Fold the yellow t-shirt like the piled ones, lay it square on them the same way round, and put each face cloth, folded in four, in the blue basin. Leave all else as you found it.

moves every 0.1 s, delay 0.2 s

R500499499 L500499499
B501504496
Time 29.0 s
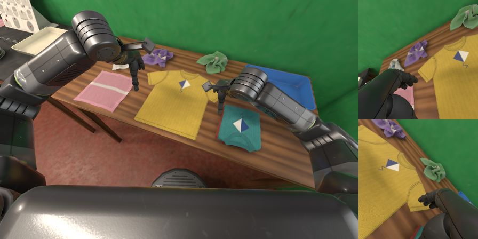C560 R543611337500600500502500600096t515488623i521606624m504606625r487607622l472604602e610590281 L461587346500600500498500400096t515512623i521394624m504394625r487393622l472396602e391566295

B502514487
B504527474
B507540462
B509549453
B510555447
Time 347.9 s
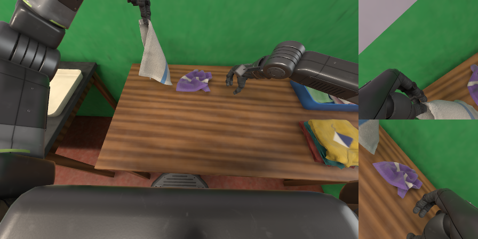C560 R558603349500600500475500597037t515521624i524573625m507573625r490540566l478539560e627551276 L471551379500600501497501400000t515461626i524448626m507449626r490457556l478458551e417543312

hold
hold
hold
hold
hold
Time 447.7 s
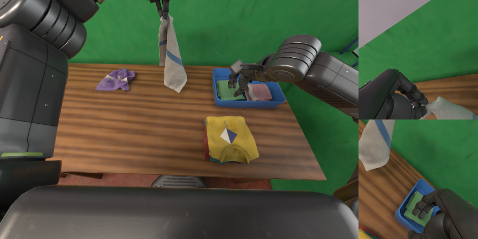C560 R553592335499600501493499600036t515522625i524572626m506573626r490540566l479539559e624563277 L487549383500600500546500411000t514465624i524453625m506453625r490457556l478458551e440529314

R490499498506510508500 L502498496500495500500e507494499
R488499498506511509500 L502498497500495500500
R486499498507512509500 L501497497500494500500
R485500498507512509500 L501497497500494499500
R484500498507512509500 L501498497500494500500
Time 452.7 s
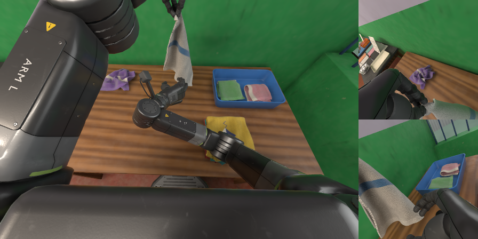C560 R493597350483541590598500519043t515518625i524576626m506576626r490540566l479539559e543612285 L497546378500600500588500452000t514464624i524453625m506453626r490457556l478458551e471520307

hold
hold
hold
hold
hold
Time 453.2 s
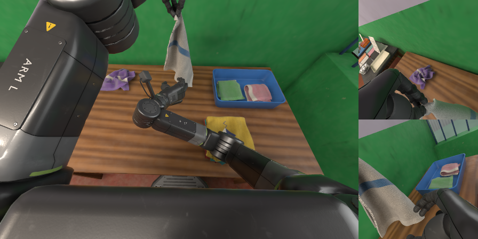C560 R493597350483541590598500519043t515518625i524576626m506576626r490540566l479539559e543612285 L497546378500600500588500452000t514464624i524453625m506453626r490457556l478458551e471520307

hold
hold
hold
hold
hold
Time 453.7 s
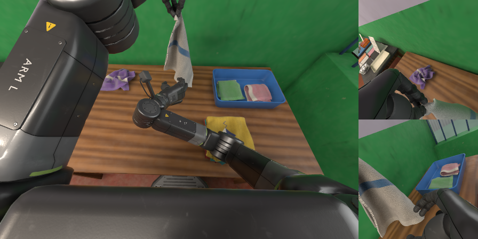C560 R493597350483541590598500519043t515518625i524576626m506576626r490540566l479539559e543612285 L497546378500600500588500452000t514464624i524453625m506453626r490457556l478458551e471520307

hold
hold
hold
hold
hold
hold
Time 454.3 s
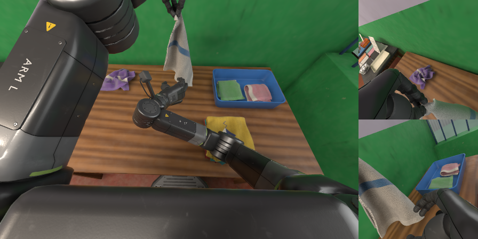C560 R493597350483541590598500519043t515518625i524576626m506576626r490540566l479539559e543612285 L497546378500600500588500452000t514464624i524453625m506453626r490457556l478458551e471520307

hold
hold
hold
hold
hold
hold
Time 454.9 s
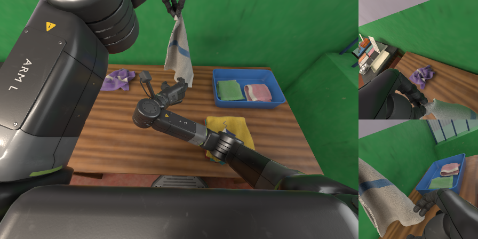C560 R493597350483541590598500519043t515518625i524576626m506576626r490540566l479539559e543612285 L497546378500600500588500452000t514464624i524453625m506453626r490457556l478458551e471520307

hold
hold
hold
hold
hold
hold
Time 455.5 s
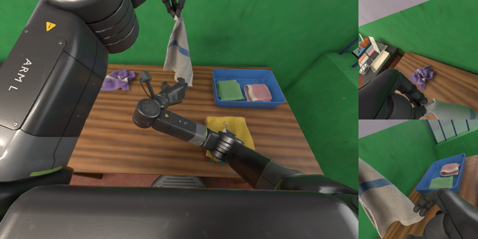C560 R493597350483541590598500519043t515518625i524576626m506576626r490540566l479539559e543612285 L497546378500600500588500453000t514464624i524453625m506453626r490457556l478458551e471520307

hold
hold
hold
hold
hold
hold
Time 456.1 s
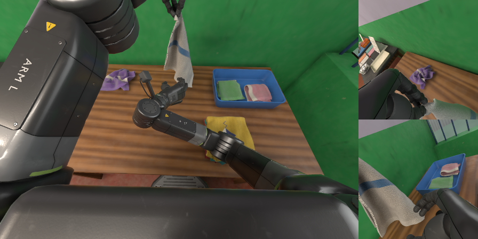C560 R493597350483541590598500519043t515518625i524576626m506576626r490540566l479539559e543612285 L497546378500600500588500453000t514464624i524453625m506453626r490457556l478458551e471520307

hold
hold
hold
hold
hold
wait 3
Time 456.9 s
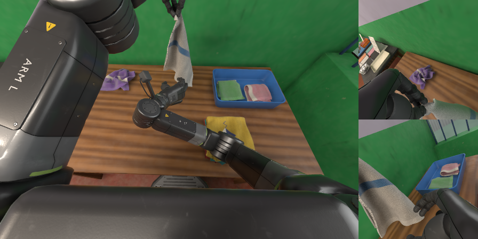C560 R493597350483541590598500519043t515518625i524576626m506576626r490540566l479539559e543612285 L497546378500600500588500453000t514464624i524453625m506453626r490457556l478458551e471520307

hold
R498499501
R496499505500499500500e500494508
R493498511e500489514
R491498515500498500500e500485517
R488498517499498500500e498483517
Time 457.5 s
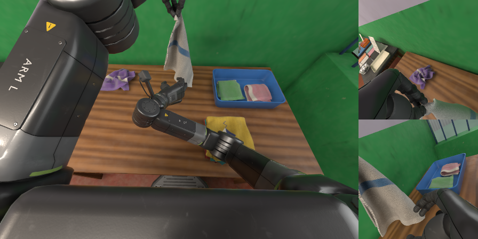C560 R492597351483541590598500519043t515518625i524576626m506576626r490540566l479539559e543612286 L497546378500600500588500453000t514464624i524453625m506453626r490457556l478458551e471520307

R488498516499498500500e498481517
R488497516499498500500e497481516
R489497516e498482515
R492498513499498500500e498485512
R495499508e500489509
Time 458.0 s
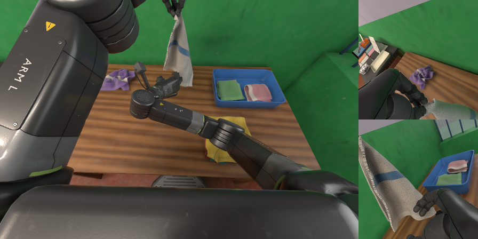C560 R486597360480542589598500522043t515518625i524576626m506576626r490540566l479539559e541601295 L497546378500600500588500453000t514464624i524453625m506453626r490457556l478458551e471520307

R497499503
hold
R500498499
hold
hold
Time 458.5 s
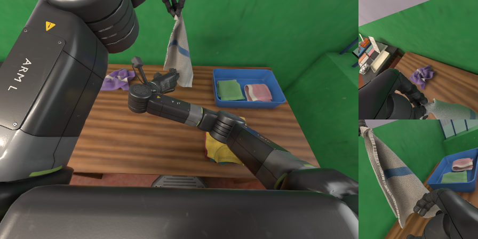C560 R484597363479542588597500523043t515518625i524576626m506576626r490540566l479539559e541598297 L497546378500600500588500453000t514464624i524453625m506453626r490457556l478458551e471520307

R500499499
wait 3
L499499499501499499500
L498499500501497497500
L497499501502496495500
L496499501502495493500
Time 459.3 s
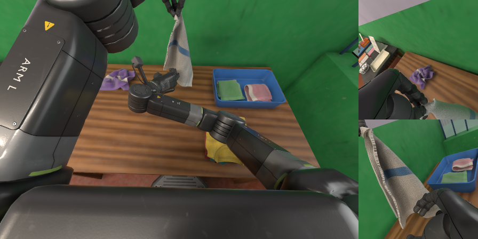C560 R484596363479542588597500523043t515518625i524576626m506576626r490540566l479539559e541598297 L497546378502600500589499454000t514464624i524453625m506453626r490457556l478458551e470520307

L495499501503494492500
L494499501503493491500
L495499502503493491500
L496499502503493490500e486496503
L497499501502493490500e486496501
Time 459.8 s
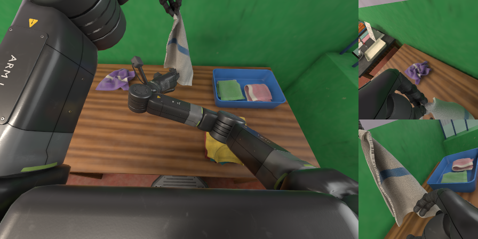C560 R484596363479542588597500523043t515518625i524576626m506576626r490540566l479539559e541598297 L495546380515599506592488463000t514464624i524453625m506453626r490457556l478458551e463520309

L496498501502492490500
L497499501502493491500t506466483
L498499502501493491500
L498499502501493490500e490496500
L498499502501493490500
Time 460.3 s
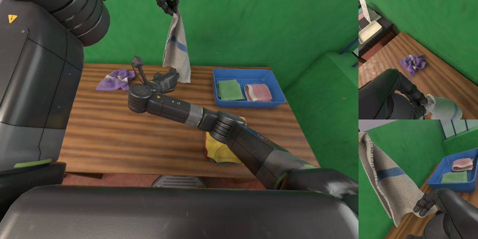C560 R484596363479542588597500523043t515518625i524576626m506576626r490540566l479539559e541598297 L494546381529595512593475473000t513463624i524452625m506453626r490457556l478458551e457519310

L497499501501493490500
L498499500500493490500
L498499501501493490500
L499499501501493490500
L499499501501493490500
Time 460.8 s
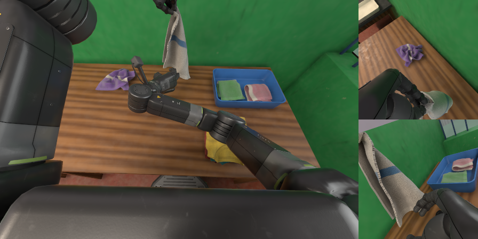C560 R484596363479542588597500523043t515518625i524576626m506576626r490540566l479539559e541598297 L493546383543588518590459484000t514463624i524452625m506452626r490457556l478458551e451519311

L499499501501493491500
L499499501501492491500
L500499501500492491500
L500499500500491492500
L500499500500491493500
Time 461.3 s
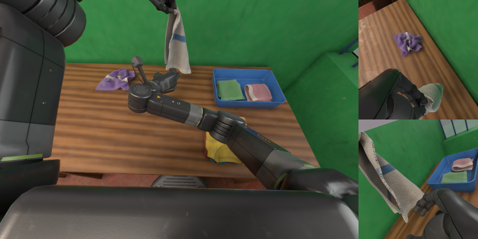C560 R484596363479542588597500523043t515518625i524576626m506576626r490540566l479539559e541598297 L493546385554580525583445495000t514463624i524452625m506452626r490457556l478458551e445521312

L500500501500491493500
L501499501500491492500
L501499501500490492500
L500499501500490493500
L500499500500492494500
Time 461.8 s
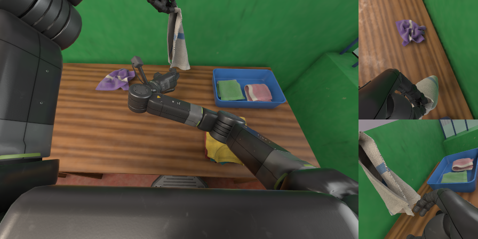C560 R484596363479542588597500523043t515518625i524576626m506576626r490540566l479539559e541598297 L493546386559573535575435508000t514463624i524452625m506453626r490457556l478458551e441523312

L501498500501493494500
L501499500501494495500
L501499500500495496500
hold
hold
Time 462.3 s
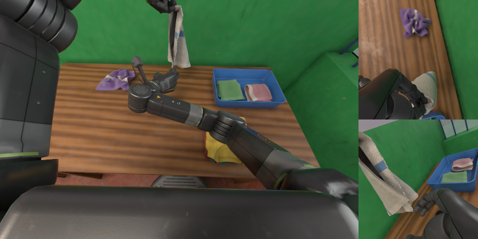C560 R484596363479542588597500523043t515518625i524576626m506576626r490540566l479539559e541598297 L493546387561567542568428516000t514463624i524452625m506453626r490457556l478458551e439524313

hold
hold
hold
hold
hold
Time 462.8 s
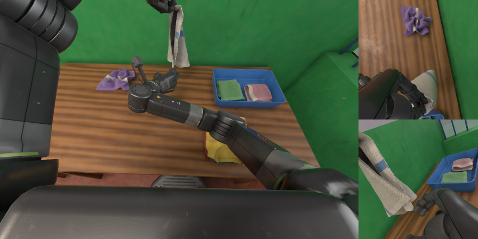C560 R484596363479542588597500523043t515518625i524576626m506576626r490540566l479539559e541598297 L493545387561567542567428517000t514463624i524452625m506453626r490457556l478458551e439524313

hold
hold
L502499498
hold
hold
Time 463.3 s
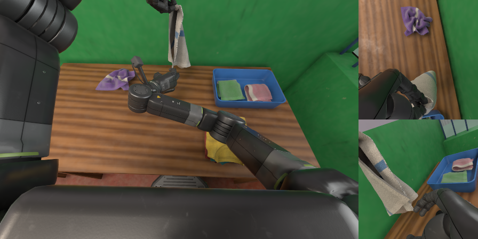C560 R484596363479542588597500523043t515518625i524576626m506576626r490540566l479539559e541598297 L493545387561567542567428517000t514463624i524452625m506453626r490457556l478458551e439524313

L501498499
hold
hold
hold
hold
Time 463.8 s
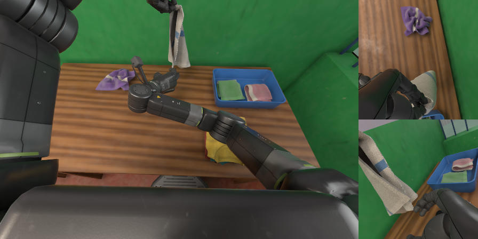C560 R484596363479542588597500523043t515518625i524576626m506576626r490540566l479539559e541598297 L493545387561567542567428517000t514463624i524452625m506453626r490457556l478458551e439524313

hold
hold
hold
hold
hold
hold
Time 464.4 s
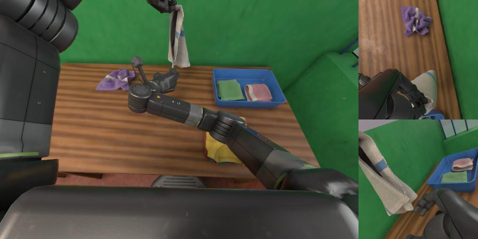C560 R484596363479542588597500523043t515518625i524576626m506576626r490540566l479539559e541598297 L493545387561567542567428517000t514463624i524452625m506453626r490457556l478458551e439524313

hold
hold
hold
hold
hold
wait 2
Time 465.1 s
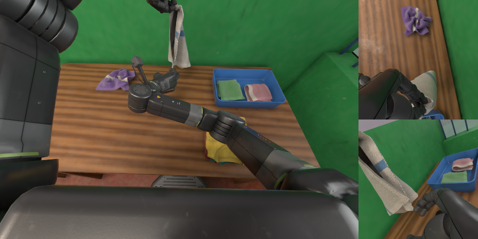C560 R484596363479542588597500523043t515518625i524576626m506576626r490540566l479539559e541598297 L493545387561567542567428517000t514463624i524452625m506453626r490457556l478458551e439524313

R503499499501500500500
R506499499e507497504
R510500500501500500500e511495506
R512499501502501500500e513494506
R513499501e513495505
R513499502502501501500e513496505
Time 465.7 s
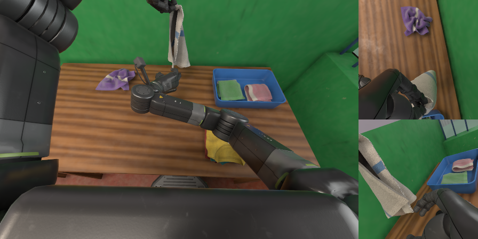C560 R487597364479541589597500523043t515518625i524576626m506576626r490540566l479539559e545597299 L493545387561567542567428517000t514463624i524452625m506453626r490457556l478458551e439524313

R512500504503501501500e511498504
R511499506503501501500
R509498507503501501500
R508498507503501500500
R506499507503501500500
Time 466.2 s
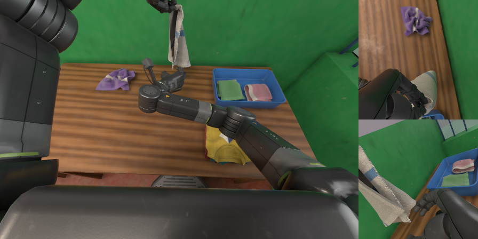C560 R492596366480537591598500522043t515518625i524576626m506576626r490540566l479539559e549596300 L493545387561567542567428517000t514463624i524452625m506453626r490457556l478458551e439524313

R505499505
R503499503
hold
hold
hold
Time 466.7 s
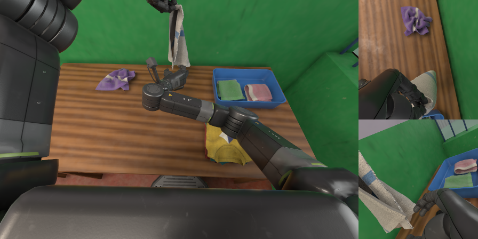C560 R494596369481534592598500521043t515518625i524576626m506576626r490540566l479539559e551596301 L493545387561567542567428517000t514463624i524452625m506453626r490457556l478458551e439524313

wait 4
R501499500
R501500502
R501500506
R500501508
R499501509e498494503
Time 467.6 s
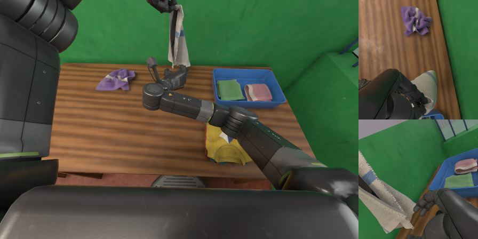C560 R494597370481534592598500521043t515518625i524576626m506576626r490540566l479539559e551596301 L493545387561567542567428517000t514463624i524452625m506453626r490457556l478458551e439524313

R499502509e498491505
R499502509e499490506
R499502509e498491505
R499501507e499492505
R500500505e500493504
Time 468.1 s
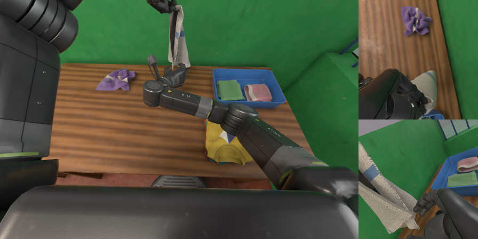C560 R494598375481534592598500520043t515518625i524576626m506576626r490540566l479539559e550593302 L493546387561567542567428517000t514463624i524452625m506453626r490457556l478458551e439524313

Re500496503
hold
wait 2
Rt500505500i500497500m500497500
Rt500507500i500495500m500494500
Ri500495500
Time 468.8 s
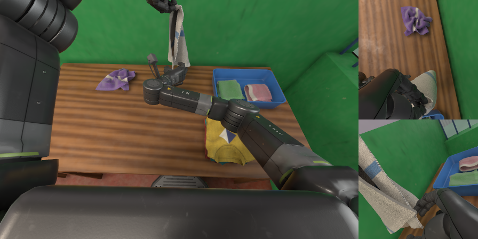C560 R493599377481534592598500521043t515518625i524576626m506576626r490540566l479539559e550591304 L493545387561567542567428517000t514463624i524452625m506453626r490457556l478458551e439524313

Rt500506500i500494500m500494500
Rt500505500i500494500m500494500
Rt500505500i500494500m500494500
Rt500505500i500494500m500494500
Rt500505500i500494500m500494500
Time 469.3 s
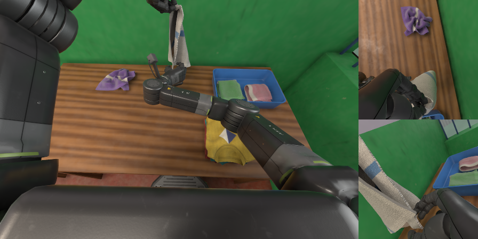C560 R493599377481534592598500521024t515528625i524567626m506567626r490540566l479539559e550591304 L493545387561567542567428517000t514463624i524452625m506453626r490457556l478458551e439524313

Rt500505500i500494500m500494500
Rt500505500i500494500m500494500
Rt500505500i500494500m500494500
Rt500506500i500494500m500494500
Rt500506500i500494500m500494500
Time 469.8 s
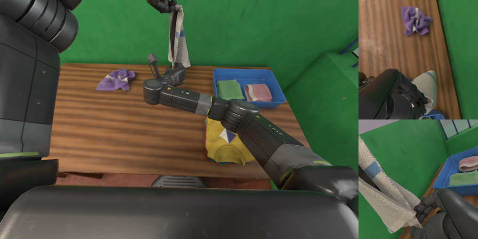C560 R493599377481534592598500521008t515535625i524558626m506558626r490540566l479539559e550591304 L493545387561567542567428517000t514463624i524452625m506453626r490457556l478458551e439524313

Rt500506499i500493499m500494499
Rt500508499i500492498m500493499
Rt500507499i499496499m500497499
Rt502519493i497491496m499492495r500500499l500500499
Rt504532486i494485494m498485491r500500497l500500497
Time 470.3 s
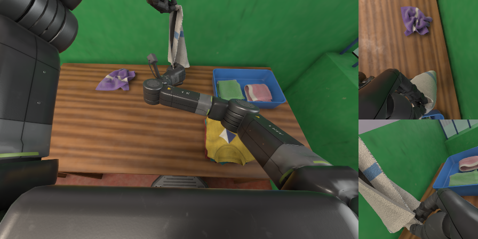C560 R493599377481534592598500521000t515537626i525551626m507552627r490540566l479539559e550591304 L493545387561567542567428517000t514463624i524452625m506453626r490457556l478458551e439524313

Rt505540479i493480491m497480488
Rr500500497
Ri497479490m498482489r500500497l501501498
Ri494482491l501501498
Rr500500497l501501498
